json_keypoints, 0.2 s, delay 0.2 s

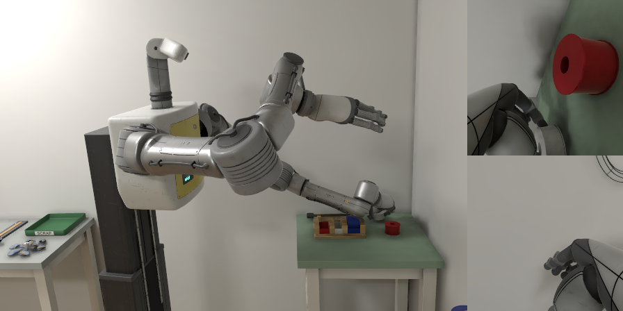R 612 -4 543, 46 76 -47, 86 -51 1, 104, tips 9 -10 133, 25 112 135, 7 113 135, -11 113 131. L 691 598 29, -26 64 -72, -92 -39 -1, 35, tips 13 -14 134, 17 -83 135, 7 -47 78, -11 -43 70. Base. Camera 606 -1111 732, -28 93 -24, 96 27 -8
{"right": {"points": [557.6, -95.0, 599.4, 559.2, 27.6, 543.0, 665.4, -35.7, 543.9], "thumb": [8.8, -10.0, 133.1], "index": [24.9, 112.2, 134.9], "middle": [6.5, 112.7, 135.3], "ring": [-11.4, 113.1, 131.3]}, "left": {"points": [722.5, 520.5, 116.0, 665.9, 586.9, 29.2, 716.2, 608.1, 29.8], "thumb": [12.6, -14.4, 134.2], "index": [16.8, -83.0, 135.3], "middle": [6.8, -47.2, 78.0], "ring": [-10.8, -43.4, 69.7]}, "base": [0.0, 0.0, 0.000]}

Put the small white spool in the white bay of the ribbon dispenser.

{"right": {"points": [556.7, -94.9, 599.7, 558.4, 27.8, 543.4, 664.6, -35.6, 544.4]}, "left": {"points": [694.4, 518.4, 180.0, 654.7, 572.2, 78.5, 687.7, 592.1, 83.6], "thumb": [14.7, -37.0, 130.1], "index": [18.9, -60.9, 130.3], "middle": [6.8, -47.2, 73.6], "ring": [-10.8, -43.4, 65.5]}, "base": [-0.2, 0.2, 0.000]}
